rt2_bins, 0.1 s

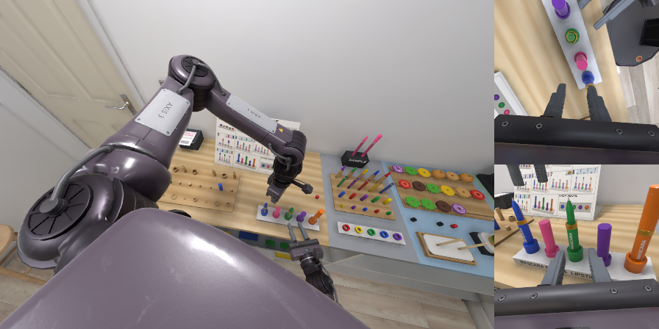R 401 -8 65, 71 67 -22, 68 -73 0, 34. L 427 107 165, -1 0 -100, -100 6 1, 32. Base. Head 34 53. Camera 117 41 770, 50 34 -80, 55 -83 0

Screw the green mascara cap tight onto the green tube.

0 128 128 128 128 128 128 177 123 146 126 127 127 141 182 128 128 128 128 128
